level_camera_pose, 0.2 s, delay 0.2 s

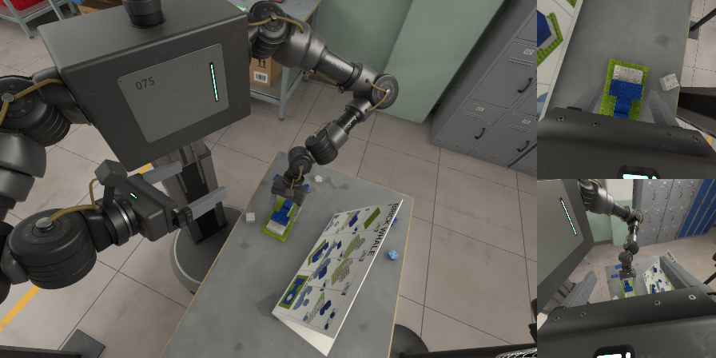R -116 386 265, 63 31 71, 77 -22 -60, 110. L 69 837 445, -21 89 -40, -88 0 47, 78. Base. Camera 1715, 2 82 57, 100 -3 0
R471597316563531571577478440110 L517709361479589460412500547078 B500500500

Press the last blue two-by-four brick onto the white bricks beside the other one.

L531704368475590464417500556078
